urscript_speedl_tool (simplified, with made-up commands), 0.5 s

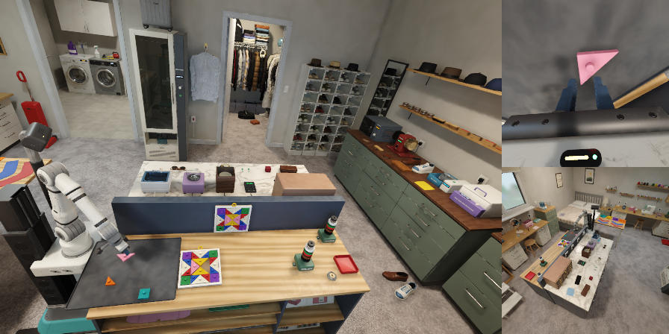R -572 1188 853, 12 97 21, -83 -1 55, 26. Base. Camera 1255, 7 53 85, 99 -13 0

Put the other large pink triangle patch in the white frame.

speedl(in_tool([0.013, 0.012, 0.024, -0.01, -0.03, -0.12]), a=5)
rq_move(194)
set_base([0.000, 0.000, 0.000])
